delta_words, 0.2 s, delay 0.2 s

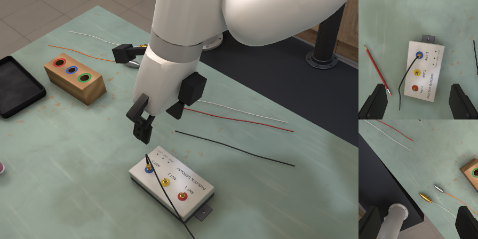R -117 363 716, 14 98 -11, -98 12 -15, 89. L -77 487 443, -28 96 -5, 59 21 78, 76. Camera 653, -6 74 67, 100 9 0

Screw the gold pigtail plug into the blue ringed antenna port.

R right 0 tipaway 0 L right 60 up 43 away 13 tipnear 2 cw 1 tipleft 13 open 13
